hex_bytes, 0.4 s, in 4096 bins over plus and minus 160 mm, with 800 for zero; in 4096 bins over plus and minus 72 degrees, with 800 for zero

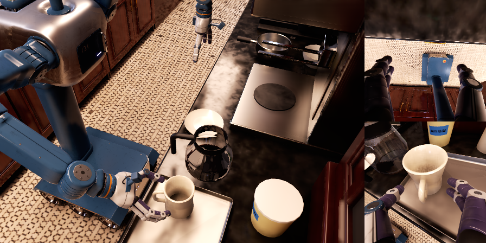R -53 722 407, 81 57 15, 12 8 -99, 87, tips 0 -52 145, 12 52 147, -12 52 147. L 84 658 1044, 0 100 0, -37 0 -93, 126, tips 0 75 145, 12 -74 147, -12 -74 147. Camera 785, 1 72 69, 100 -1 0

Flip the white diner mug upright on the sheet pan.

7AE7D777072777B8524E0800800800800800800800800800800800800800800800000800800800800800800800800800
